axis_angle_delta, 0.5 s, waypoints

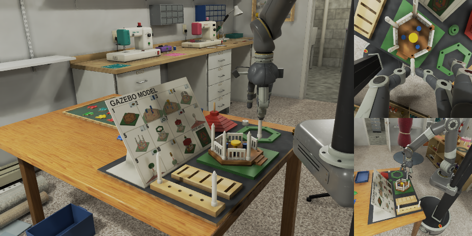R 428 182 190, 1 0 -100, 99 -15 1, 8, tips 0 -17 175, 30 95 176, 0 14 177, -30 97 176. Base. Camera -574 468 527, 94 1 -33, -1 -100 -4

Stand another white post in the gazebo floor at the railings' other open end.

position: -0.1 0.1 -1.3; rotation: 0.22 -0.98 -0.03 0.5; gripper: 0.0; thumb: 0.0 0.6 -0.2; index: 0.0 0.0 0.0; middle: 0.0 -0.9 -0.4; ring: 0.0 0.0 0.0
base: 0.0 0.0 0.0
